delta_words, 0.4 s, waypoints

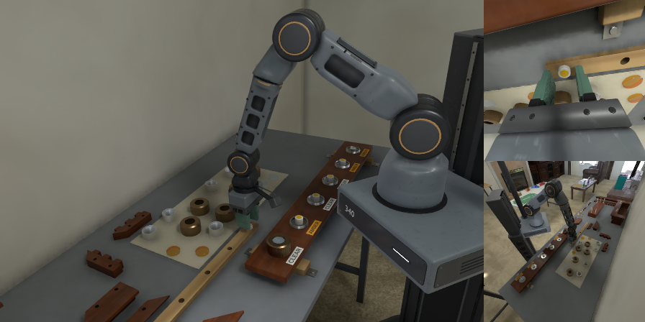R -23 630 895, 0 100 0, -52 0 -86, 36. Base. Camera 1474, -3 45 89, 100 6 0

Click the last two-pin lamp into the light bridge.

R down 14 away 1 tipaway 0 close 28 B500500500
